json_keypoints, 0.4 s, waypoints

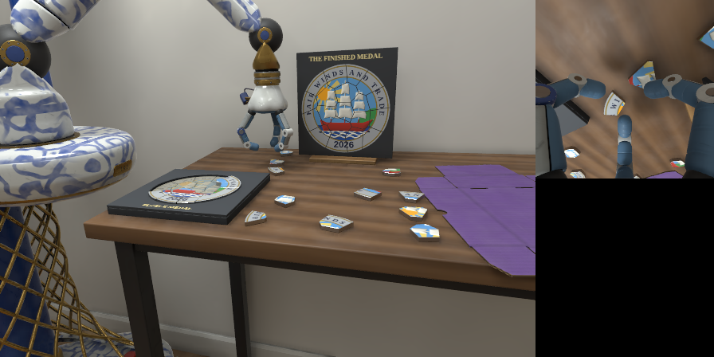R 494 227 45, -1 -2 -100, 90 43 -2, 47, tips 0 -32 133, 28 16 132, -27 16 133. Base. Camera 738 -608 246, -27 91 -30, 96 27 -5
{"arm": {"points": [496.2, 228.5, 165.0, 464.0, 212.0, 45.7, 524.9, 241.0, 44.4], "thumb": [0.0, -31.8, 132.7], "index": [27.7, 15.7, 132.4], "middle": [-27.4, 15.8, 132.9]}, "base": [0.0, 0.0, 0.000]}

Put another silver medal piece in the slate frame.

{"arm": {"points": [504.9, 252.6, 136.5, 471.5, 243.3, 16.7, 537.0, 259.8, 16.2], "index": [27.1, 16.0, 132.2], "middle": [-27.2, 15.8, 133.0]}, "base": [0.0, -0.1, 0.000]}
